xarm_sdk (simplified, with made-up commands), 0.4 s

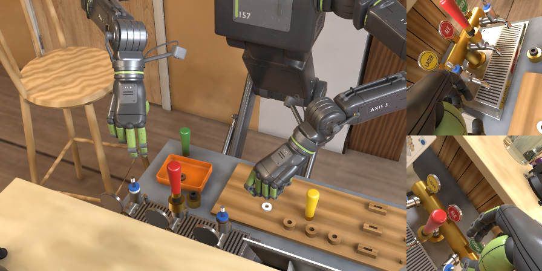R 626 -76 289, 0 0 -100, 91 42 0, 31, tips 15 24 125, 24 70 126, 6 70 125, -10 39 65, -22 40 59. L 526 181 153, -1 -1 -100, -74 68 0, 18, tips 17 -24 106, 17 -70 107, 6 -44 74, -10 -40 66, -21 -39 60. Base. Camera 1284 384 985, -69 -33 -65, -42 91 -2
right.set_servo_cartesian([626.2, -75.8, 289.5, 179.9, -0.1, 114.6])
right.set_gripper_position(276)
right.move_thumb(14.7, 23.8, 124.5)
right.move_index(24.0, 69.8, 125.7)
right.move_middle(6.3, 70.0, 125.0)
right.move_ring(-9.9, 39.4, 64.9)
right.move_little(-21.6, 39.5, 59.3)
left.set_servo_cartesian([525.7, 180.8, 153.4, -179.8, -0.6, -132.6])
left.set_gripper_position(155)
left.move_thumb(17.5, -24.0, 106.1)
left.move_index(17.1, -69.6, 107.3)
left.move_middle(6.3, -43.5, 74.1)
left.move_ring(-9.5, -39.8, 66.3)
left.move_little(-21.5, -39.0, 59.7)
base.move(0.0, 0.0, 0.0)

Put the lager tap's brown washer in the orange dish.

right.set_servo_cartesian([626.3, 7.4, 330.1, 180.1, -0.1, 121.3])
right.set_gripper_position(275)
right.move_thumb(14.8, 23.2, 124.6)
right.move_index(24.1, 69.7, 125.7)
right.move_middle(6.3, 70.1, 124.9)
right.move_ring(-9.9, 40.5, 65.7)
right.move_little(-21.4, 39.5, 58.6)
left.set_servo_cartesian([525.7, 181.2, 153.2, -179.8, -0.6, -132.6])
left.set_gripper_position(159)
left.move_thumb(17.9, -23.9, 106.7)
left.move_index(17.5, -69.6, 107.3)
left.move_middle(6.3, -43.6, 74.3)
left.move_ring(-9.5, -39.8, 66.5)
left.move_little(-21.2, -39.1, 59.1)
base.move(0.0, 0.1, 0.0)
